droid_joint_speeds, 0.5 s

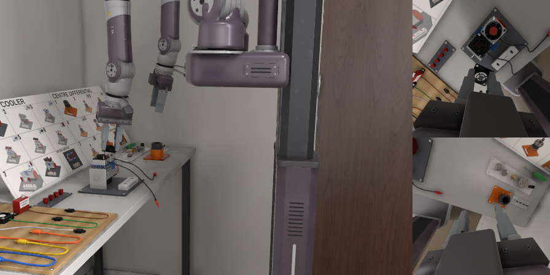R joints 23 8 57 113 4 -14 -58, 321 -304 985, 24 -12 -96, 48 -85 22, 52. L joints -28 49 24 108 1 -14 -35, 381 22 905, 20 -10 -97, -86 -49 -13, 27. Torso joints 855. Base. Camera -41 1166 1159, 12 -97 -19, -99 -12 1

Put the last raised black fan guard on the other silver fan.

[0.00, -0.01, 0.00, 0.01, 0.00, -0.01, 0.00, 0.45, -0.22, 0.43, -0.39, -0.70, -0.03, 1.04, -0.22, 0.78, 0.000, 0.000, 0.000, 0.000]
